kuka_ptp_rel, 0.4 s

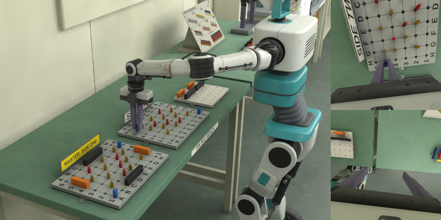R joints -17 109 43 102 114 -109 26, 360 -423 279, 0 0 -100, 0 -100 0, 128. L joints 101 66 -113 77 -83 78 -78, 484 490 27, 0 0 -100, -100 -6 0, 15. Torso joints 371. Base. Camera -422 1834 856, 45 -79 -42, -87 -50 -1

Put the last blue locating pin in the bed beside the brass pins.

L: PTP_REL {A1 -0.51, A2 -0.21, A3 -0.06, A4 0.09, A5 -0.06, A6 -0.58, A7 0.30}
L: GRIP(0.4)
